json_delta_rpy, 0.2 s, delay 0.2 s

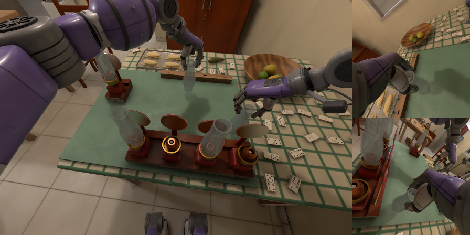R 429 -229 143, 0 0 -100, 51 86 0, 31, tips 15 21 124, 24 67 125, 6 67 125, -10 41 63. L 645 -61 169, 0 0 -100, -49 87 0, 31, tips 15 -22 124, 23 -67 125, 6 -68 125, -10 -40 61. Base. Head 0 56. Camera 175 0 480, 56 0 -83, 0 -100 0

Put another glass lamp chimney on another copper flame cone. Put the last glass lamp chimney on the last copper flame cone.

{"right": {"position": {"x": 0.2, "y": -0.1, "z": 11.9}, "grip": 0.17, "ring": {"ring_x": 0.0, "ring_y": 0.0, "ring_z": -1.6}}, "left": {"position": {"x": -35.9, "y": 8.1, "z": 35.0}, "rotation": {"roll": 0.0, "pitch": 0.3, "yaw": -3.6}, "grip": 0.17, "ring": {"ring_x": 0.0, "ring_y": -0.5, "ring_z": -1.4}}}
